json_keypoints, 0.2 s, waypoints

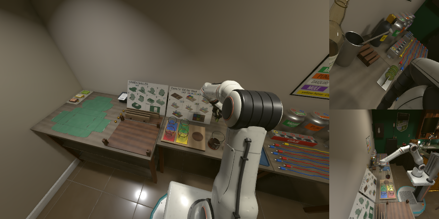R 678 -88 184, 0 -4 -100, 18 -98 4, 0, tips 21 56 176, 23 77 178, 9 63 90, -14 59 80, -31 59 73. Base. Camera 22 176 817, 70 17 -69, 24 -97 0
{"arm": {"points": [678.3, -82.4, 304.3, 676.2, -77.7, 184.0, 679.7, -97.4, 184.9], "thumb": [21.4, 56.2, 176.1], "index": [23.3, 76.8, 177.9], "middle": [8.9, 62.9, 90.2], "ring": [-14.4, 59.2, 79.9], "little": [-31.1, 59.3, 72.7]}, "base": [0.0, 0.0, 0.000]}

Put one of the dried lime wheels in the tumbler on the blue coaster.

{"arm": {"points": [678.5, -16.6, 311.5, 674.2, -10.5, 191.3, 679.6, -29.8, 191.8], "thumb": [23.1, 68.2, 172.5], "index": [25.8, 64.9, 173.3], "middle": [8.9, 63.9, 89.4], "ring": [-14.3, 60.7, 78.9], "little": [-30.4, 59.0, 72.9]}, "base": [0.0, -0.1, 0.000]}
